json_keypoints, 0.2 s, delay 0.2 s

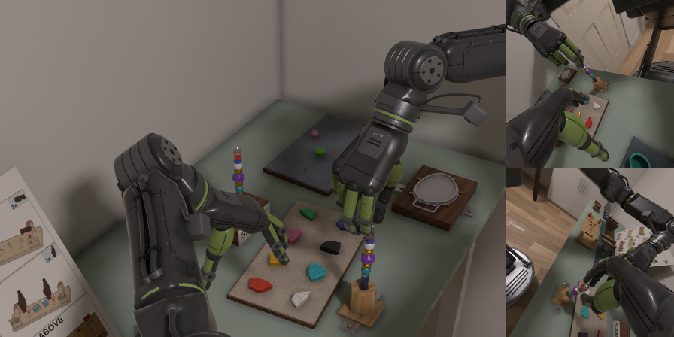R 411 -73 173, 0 0 -100, 5 100 0, 20, tips 15 29 124, 24 64 125, 6 64 125, -10 40 66, -21 39 59. L 517 80 137, -2 0 -100, 42 91 -1, 96, tips 15 12 123, 21 -106 124, 4 -106 125, -13 -107 122, -28 -104 102. Base. Camera 52 590 789, 54 -62 -57, -77 -64 -3
{"right": {"points": [411.3, -72.7, 292.8, 410.0, -93.2, 172.9, 412.0, -53.3, 172.7], "thumb": [14.7, 29.4, 124.4], "index": [24.1, 64.3, 125.0], "middle": [6.1, 64.3, 125.1], "ring": [-9.7, 40.4, 66.1], "little": [-21.4, 39.3, 59.2]}, "left": {"points": [519.7, 80.2, 257.3, 541.7, 132.8, 136.8, 493.0, 27.5, 137.8], "thumb": [15.1, 12.0, 123.1], "index": [21.1, -105.7, 124.2], "middle": [4.0, -106.2, 125.3], "ring": [-12.5, -106.9, 121.6], "little": [-28.1, -104.4, 102.2]}, "base": [0.0, 0.0, 0.000]}

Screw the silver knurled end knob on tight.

{"right": {"points": [410.6, -72.0, 292.0, 425.9, -85.4, 172.1, 396.4, -58.5, 172.0], "thumb": [14.6, 29.5, 124.4], "middle": [6.1, 63.8, 125.1], "ring": [-9.7, 39.9, 65.6], "little": [-21.3, 39.3, 59.3]}, "left": {"points": [519.8, 80.6, 256.9, 541.7, 133.2, 136.4, 493.0, 28.0, 137.4]}, "base": [-0.1, 0.0, 0.000]}
